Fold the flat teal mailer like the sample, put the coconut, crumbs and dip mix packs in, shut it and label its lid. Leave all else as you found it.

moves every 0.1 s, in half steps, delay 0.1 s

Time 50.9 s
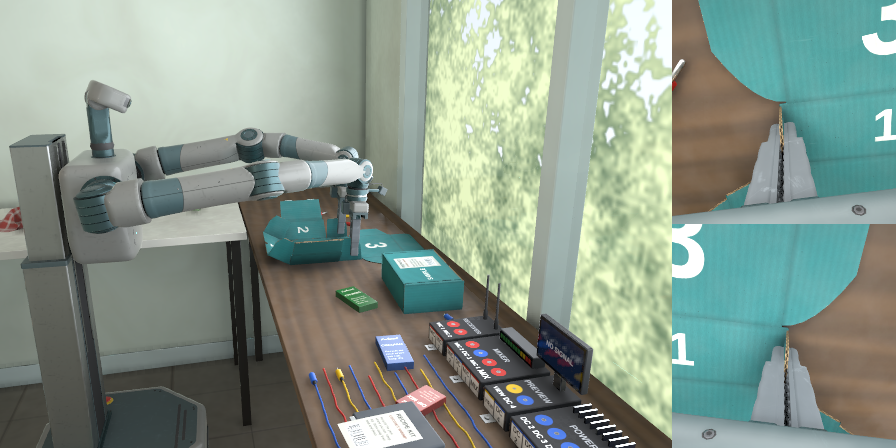C517 R511656679495600492519493402002e448583630 L501656735493600505519506402002e422579749

R487490496508500462500e501448413 L488490500506500463500
R487490496508500460500 L488490500508500460500e459448573
R487490496508500458500 L488490500508500458500e458454567
R487490496508500458500 L486490500508500458500e461462561
R487490496508500458500 L486492500508500458512e464474556
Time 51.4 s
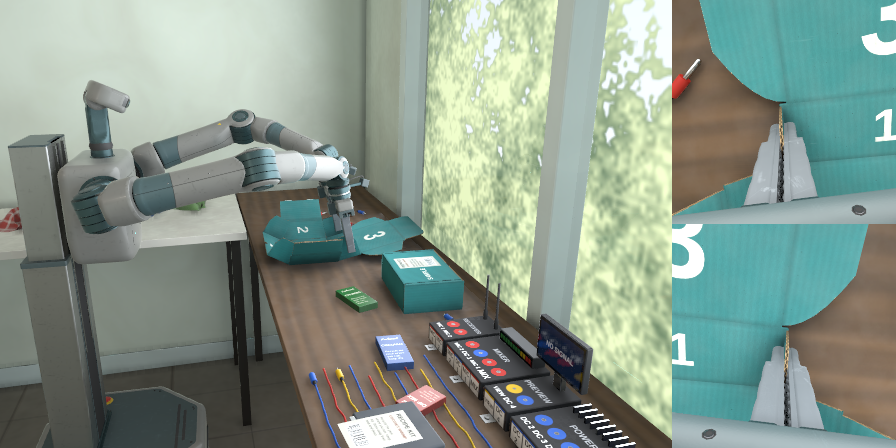C517 R510653679521598497517494402002e448572612 L499653735519598510521506402002e413565766

R490494498507500469500 L488494498505500467500e475488544
R492498499505500479500
R494500499504500485500 L491492497498500500500
R491500497505500481500 L485496496495500521500
R490498498506500475500 L479498497490498538500
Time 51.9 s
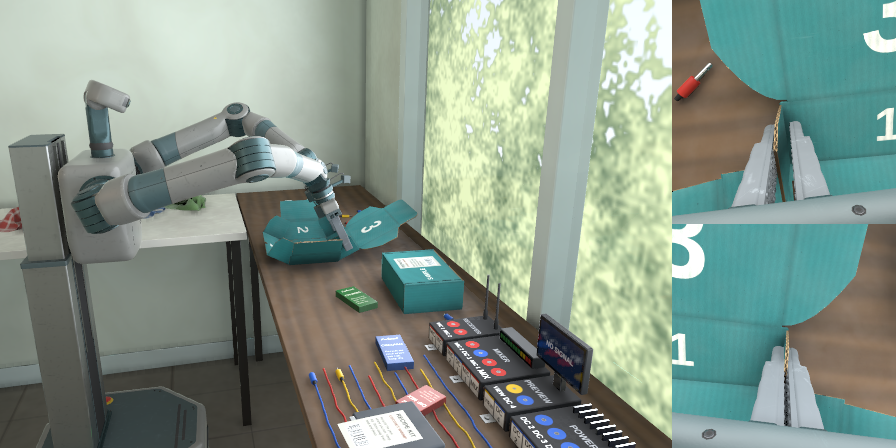C517 R508651678541591501515494401002e446565604 L497652734537592513522505402014e408561774

R490498498506500471500 L475496494487498545500
R488498498506500471500 L472498492485500549500
R488500498506500471500 L472496492485500549500
R488500498505500469500 L473496494487500549500
R487500496506498471500 L472494492487500549500
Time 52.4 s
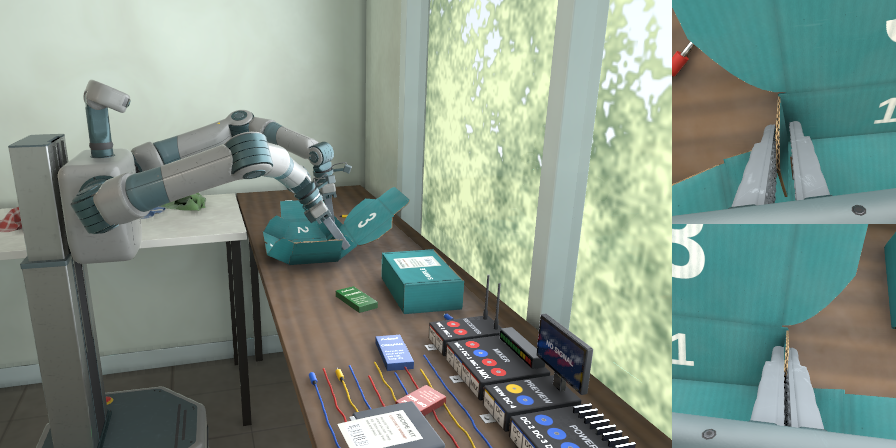C517 R506650678558582504514495401002e444561600 L493652734509599505521503402014e413568770

R487502496506498471500 L471494494487500549500
R487502496506498471500 L471494494487500547500
R490504498505500477500 L475494494488500538500
hold
R496506499501500494500 L490498498498500510486
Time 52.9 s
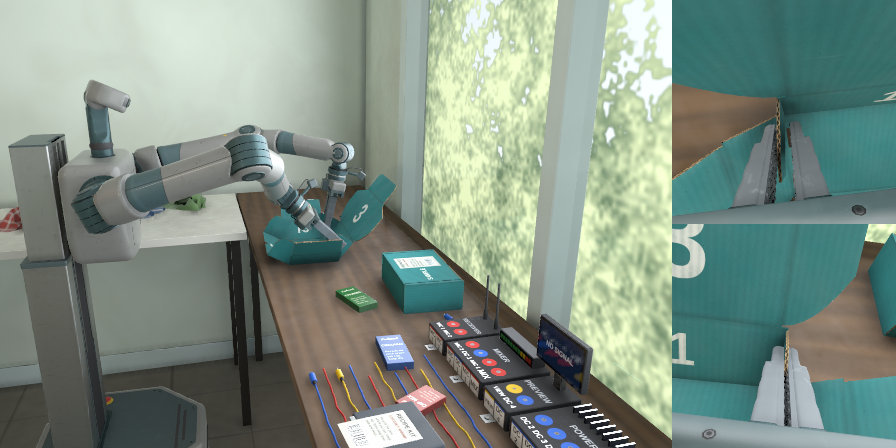C517 R504648678574567508514496401002e445563598 L488651733476597496520501402014e421579755

R498508500
hold
hold
R498508500500500500512 L498502500
L498504500
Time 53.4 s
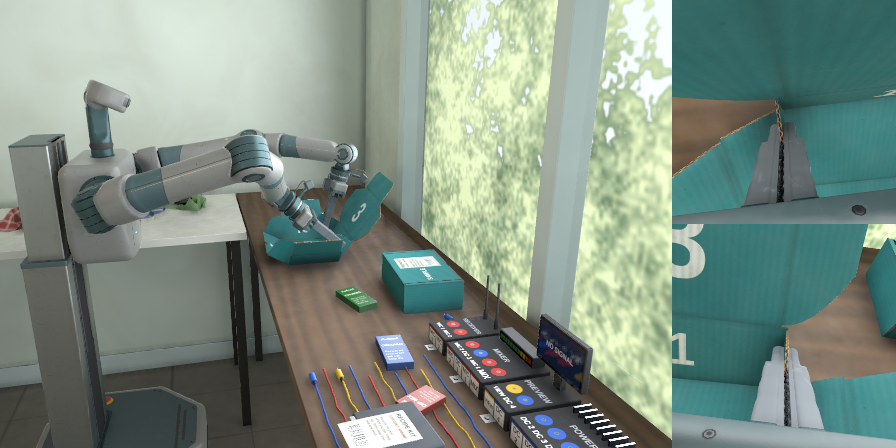C517 R503648678575565508514497401002e445563598 L487651732472596495520501402002e422581752

R484484498 L496508499
R450452494 L496510499499500496500
R432438492502506502540e481452493 L494512499502500488500e489484534
R434442492509518507540e482456499 L490514500505500477500e476462568
R448458492516528512536 L488516498505500469500e461448589
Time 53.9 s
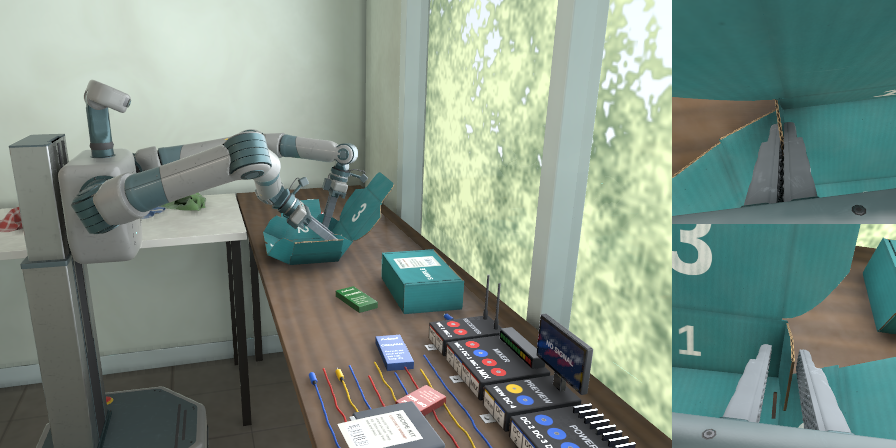C517 R497644677575566508513497401044e443560597 L487651733472596495520501402002e422581753

R456468493521534515500 L486516498506500463500
R461470494521536517500 L486518498506500461500
R460474490521538517500 L486520498508500460500
R458476490523538517500 L486520498508500460500
R456478489523538517500 L486522498508500460500
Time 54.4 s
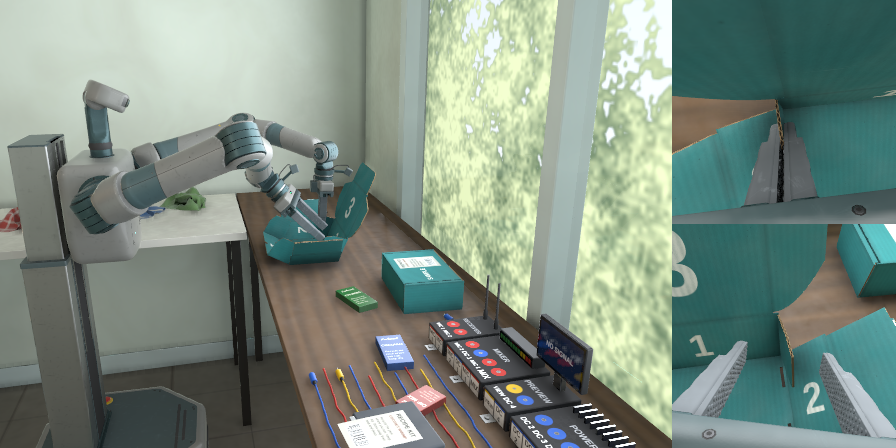C517 R487637675569572501491511401080e441554597 L484652732497600500521501402002e412569771

R453480487523538517500 L486522498508502460500e462466544
R453482485523538517500 L486522498506502461500e467470535
R453484485523538517500 L486522498505502467500e475476524
R451486485523538517500 L488518498503500479500
R451488483523538517500
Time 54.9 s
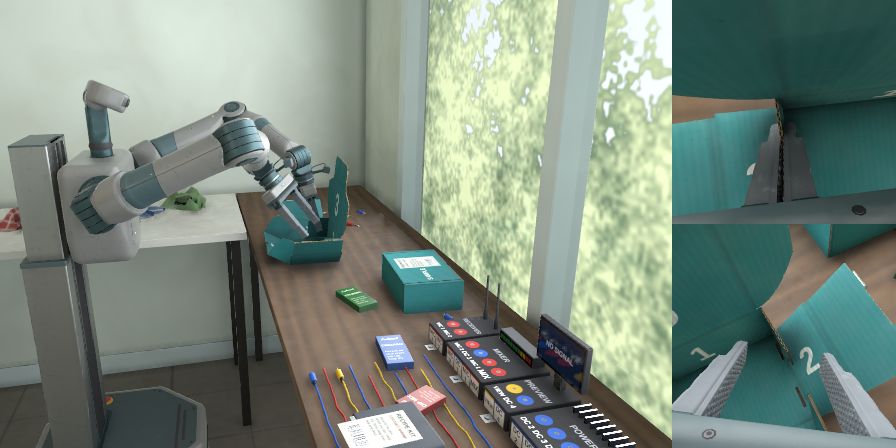C517 R478633673560580496463524410080e440552595 L483653732527596506521500402002e404560780

R449488484523538517500
R449490482523538517500
R449488482523538517500e492496477
R449492484523538517500e492496477
R449494486523538519500
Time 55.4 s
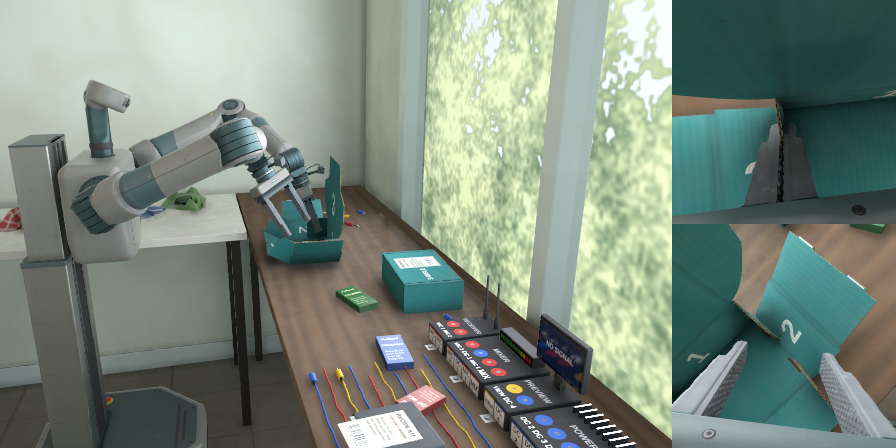C517 R468631669549587495437532429080e439552590 L482654732532595507521500402002e403558781

R451498485523538519500
R455500485523538517500
R458506488523538517500
R464514489523538517500
R472532492523538517500
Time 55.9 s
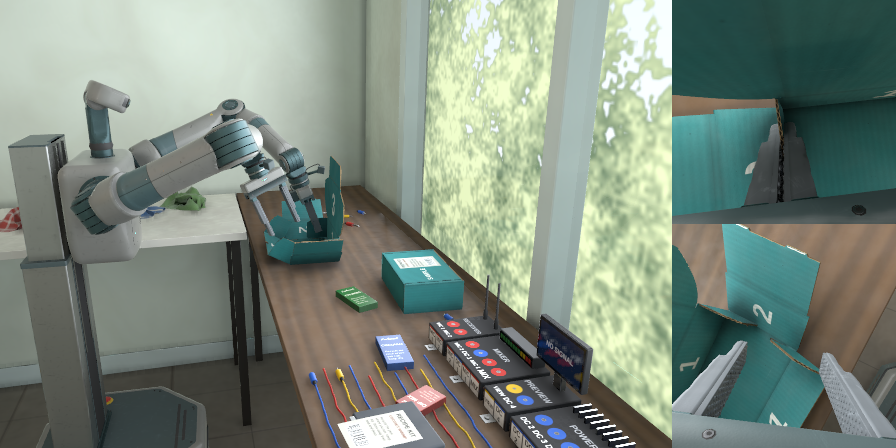C517 R459630666538593499417533454080e437552584 L482654732532595507521500402002e403558781

R491560497523538517500
R509568505519534517500
R530546508511522519500e517546495
R542512512505512519500e511524506
R551492514501504518500e509512517
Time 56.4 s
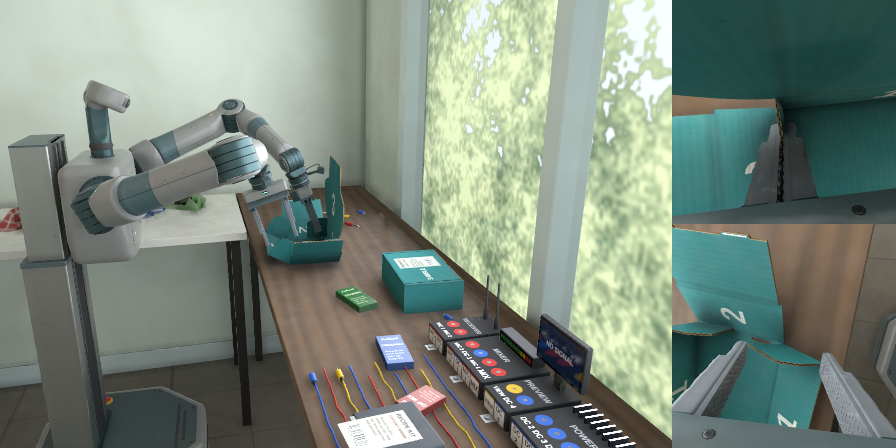C517 R457640666526596504406526480080e440561580 L482654731532595507521500402002e403558781

R553488518497500519500
R556494520497500519500
R558502519497500517500
R560510519497500517500
R559520517496500515500
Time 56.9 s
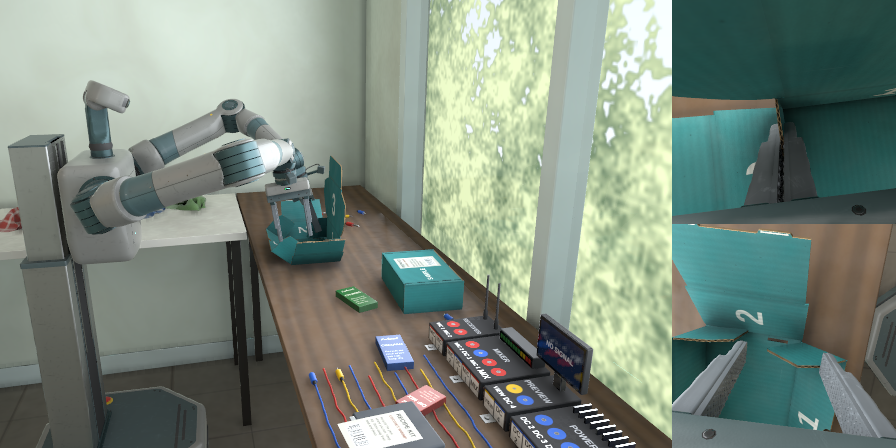C517 R468638669512599503402512482080e442563585 L482654732532594507521500402002e403558781

R559528517496500515500
R550534512496500513500
R536534509497500509500
R521530507497500505500 L494512499499502504522
R509526503
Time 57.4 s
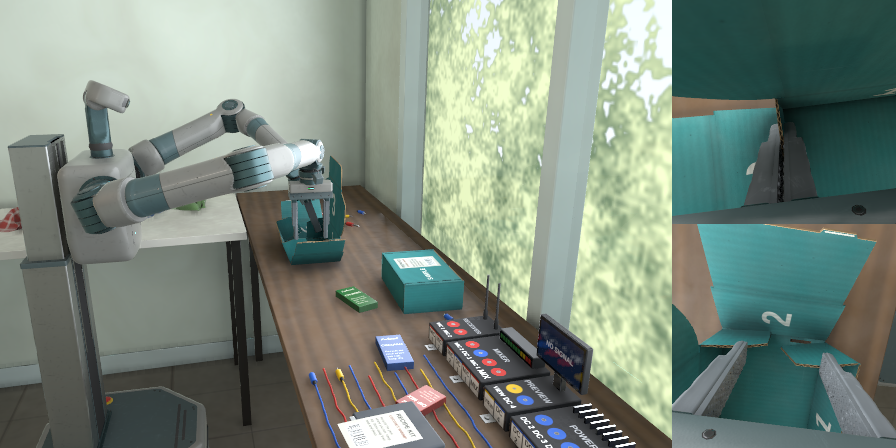C517 R479640673498600501402498482079e446569594 L482654732532595507521500402002e403558781

L496512499
hold
L498498500501500494500
L494496501506500473500
L490494502511500452500
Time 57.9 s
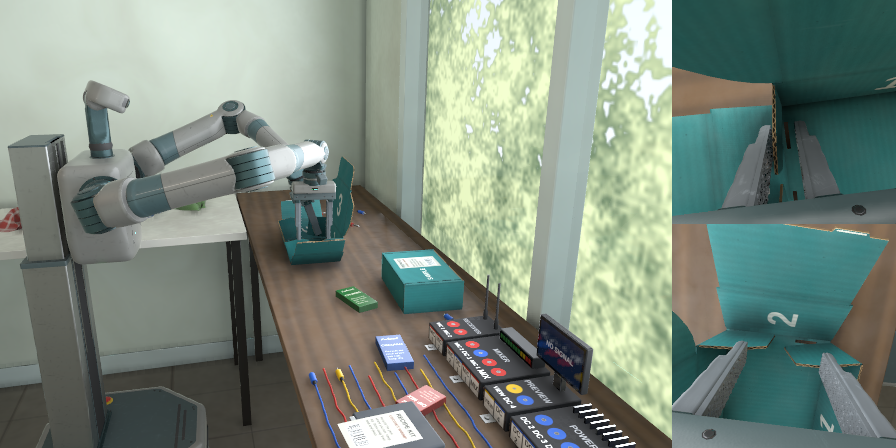C517 R480641673497600500402497482079e446569596 L481655731531595506520500402024e403559781

L484492498513502439500
L481490495512504435500e489528534
L481486495512504433500e498562541
L489488494511502440500
L505496493505502457500
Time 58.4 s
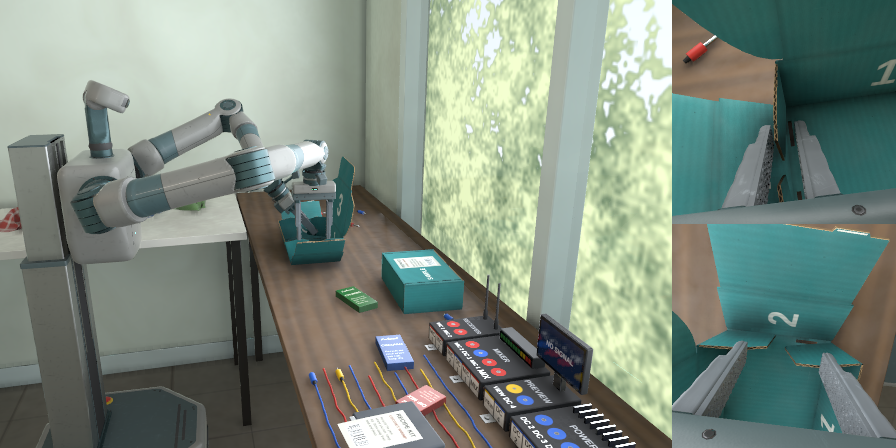C517 R480641673498600500402498482079e446569596 L478654732564575513519501402024e400560787

L517504493503502477485
R500522498500498498500 L518508497
R502522500500498498490
R502524500499498496500
R502522500499498496487
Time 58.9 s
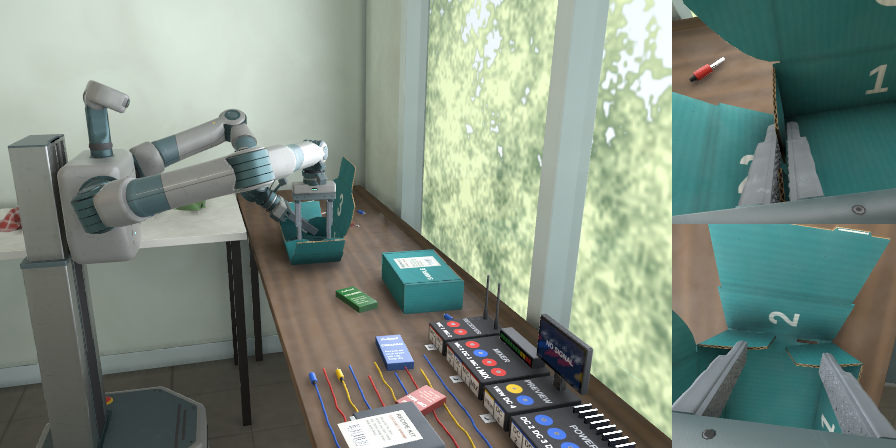C517 R481641673498600500402499482071e446569596 L480655731577562514518500402008e401568789

hold
hold
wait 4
L502500500
hold
hold
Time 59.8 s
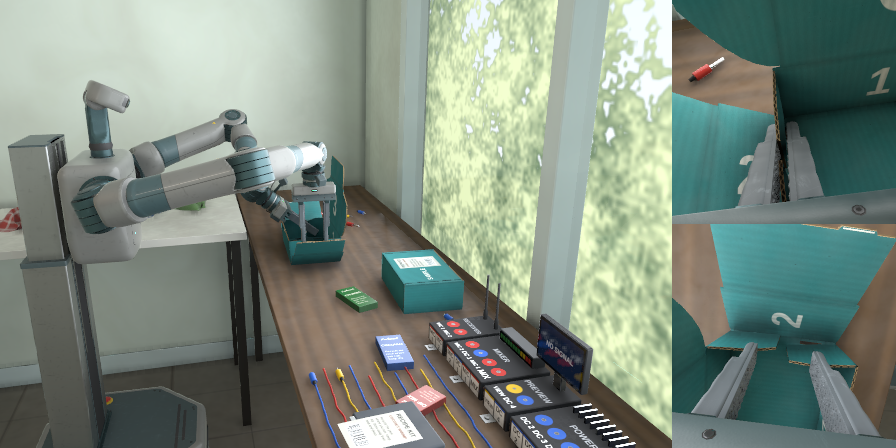C517 R481642673500600500402500482058e446569596 L480655731577562514518500402008e401568789

L500500498
hold
hold
L500500498500500500492
hold
hold
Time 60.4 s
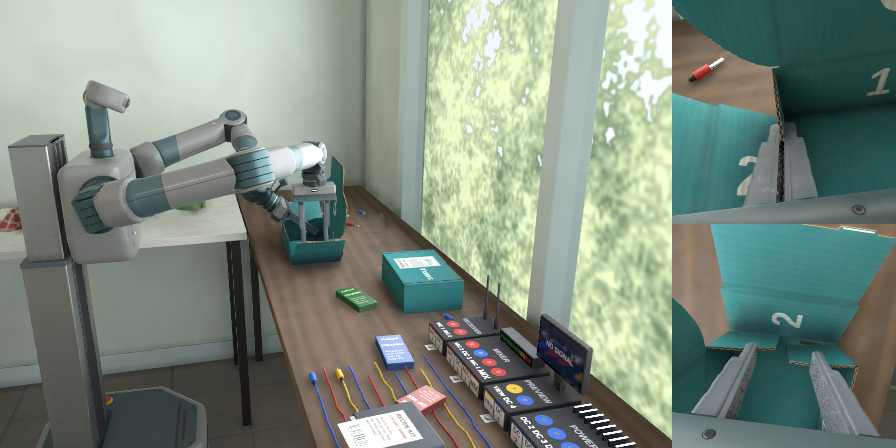C517 R481642673500600500402500482058e446569596 L480655731577562515519500402002e402569789

hold
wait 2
L500500498500500500510
L500500498500500500507
hold
hold
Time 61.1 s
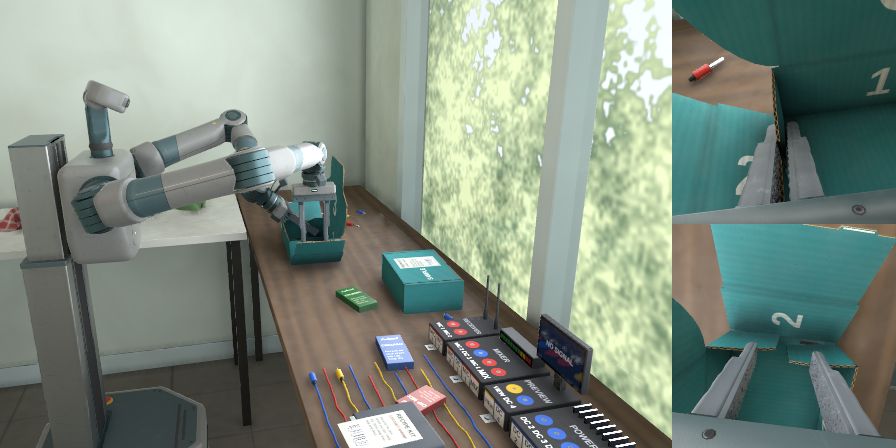C517 R481642673500600500402500482058e446569596 L480655731577562515519500402009e402569788

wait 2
R496514499500500502496
hold
R496514499500500500495
hold
L498498500500500500491
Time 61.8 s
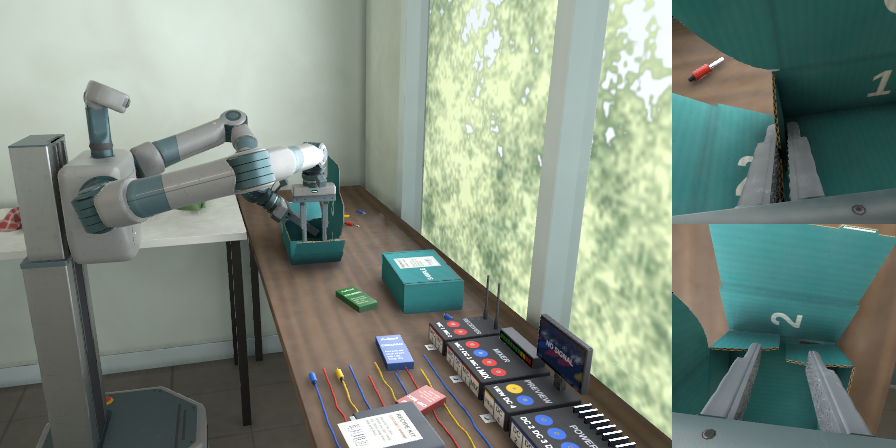C517 R481642673500600501402500482049e446570595 L481655731577562515519500402009e402569788

hold
hold
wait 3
R496480499
R496450499500496500500
R497426494503480491500
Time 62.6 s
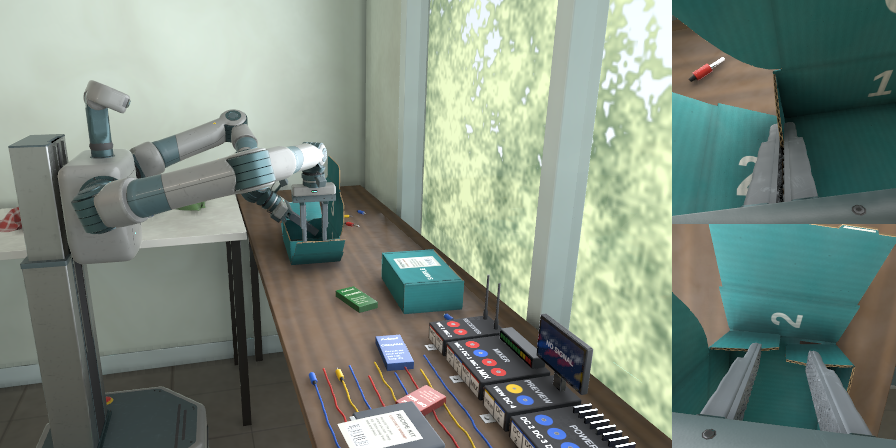C517 R481642673500600500402500482050e446569595 L481655731577562515519500402002e402569789

R496418488505460481500e483460468
R499424480508446474500e480464446
R502432473510440472500
R510446462510438472500
R519460453510438472500
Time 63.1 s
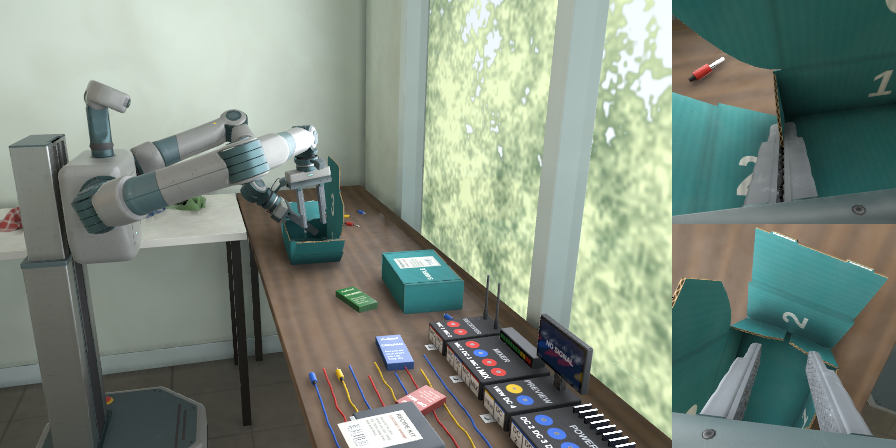C517 R481628671511599506410513458050e443562588 L481655731577562515519500402002e402568789

R527474441510438472500
R532482434510438472500
R537492427510438470500
R541498423510438470466
R545504422510438470500e462554397
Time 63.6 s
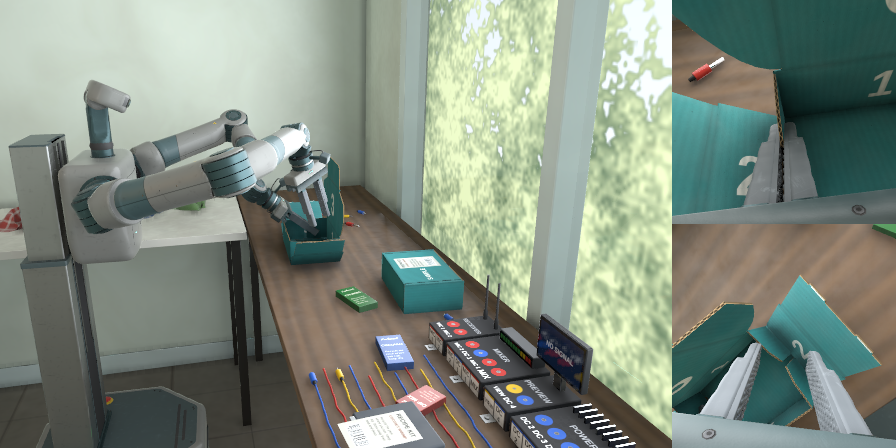C517 R487622659525595521441532426050e437566567 L481655731577562515519500402002e402568789

R545506424510436472500e459556403
R546512432510436472500
R545518440510438470500
R546542456510440470500
R543564475510444472500
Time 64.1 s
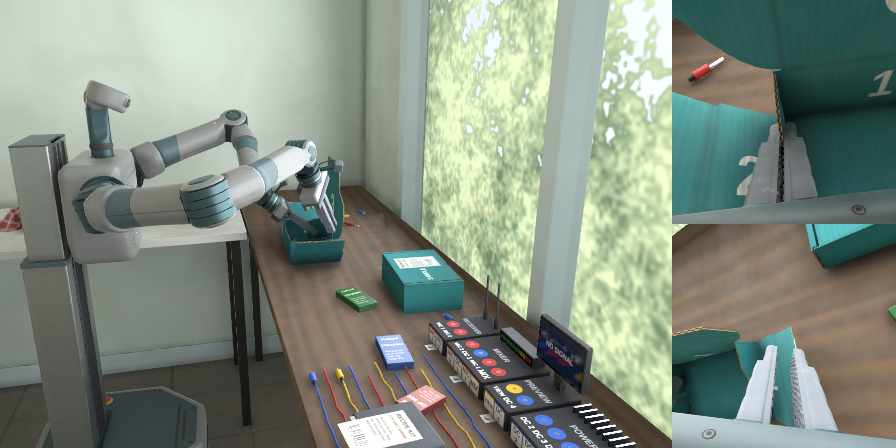C517 R496624644530587540487545412016e429578548 L481655731577562515519500402002e402569789

R528584498507460481500
R511586519506478489500
R494550541514492498500
R480512566525496504500e509528509
R471482577535498507500e505526503
